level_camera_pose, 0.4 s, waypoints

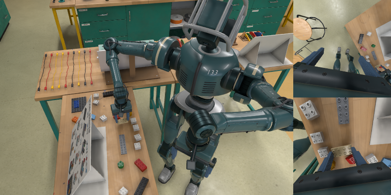R -133 998 857, -1 100 0, -95 -1 -31, 57. L 153 673 384, 0 100 0, -84 0 55, 110. Base. Camera 1044, 1 69 72, 100 -1 0
R467749464499600500405499469057 L538668346500600500416500555110 B500500500

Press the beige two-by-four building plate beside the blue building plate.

R458738486499600500401499513047
